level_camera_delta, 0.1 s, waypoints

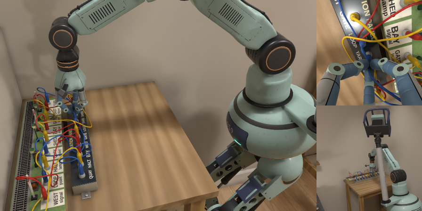R -266 531 780, -5 100 2, -87 -5 49, 3, tips 0 -9 145, 8 5 145, -8 4 145. Base. Camera 612, 0 55 83, 100 0 0

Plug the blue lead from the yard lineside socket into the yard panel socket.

R500489500500500500514t500493501i506503502m494504502 B500500500
